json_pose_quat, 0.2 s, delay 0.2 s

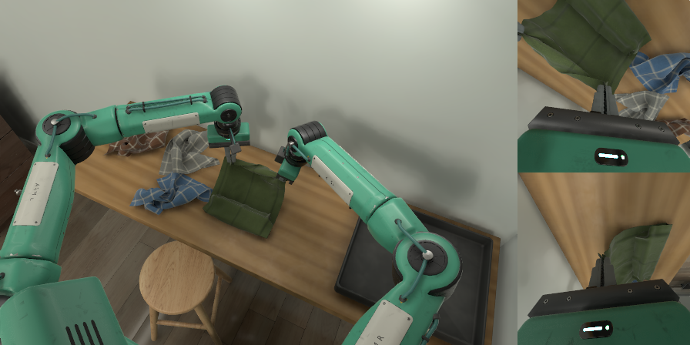R 695 7 113, 8 26 -96, -99 -6 -10, 3. L 683 170 121, 1 0 -100, -52 85 -1, 2. Base. Camera 133 -191 927, 53 26 -80, 44 -90 0
{"right": {"position": [0.695, 0.007, 0.113], "rotation": [0.124, -0.725, 0.675, 0.061], "gripper": 0.003}, "left": {"position": [0.683, 0.170, 0.121], "rotation": [0.004, -0.269, 0.963, -0.003], "gripper": 0.002}, "base": [0.000, 0.000, 0.000]}

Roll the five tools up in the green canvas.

{"right": {"position": [0.651, 0.005, 0.135], "rotation": [0.136, -0.724, 0.675, 0.032]}, "left": {"position": [0.635, 0.165, 0.146], "rotation": [0.003, -0.148, 0.989, 0.000], "gripper": 0.003}}
